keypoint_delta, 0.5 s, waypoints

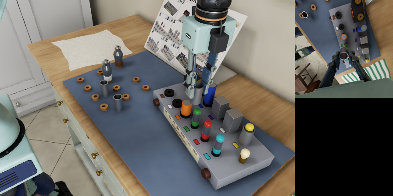R 127 382 478, 0 100 0, 92 0 40, 29. Base. Camera 600, 0 66 75, 100 0 0

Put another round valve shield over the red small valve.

R531510456528500512476500488 B500500500
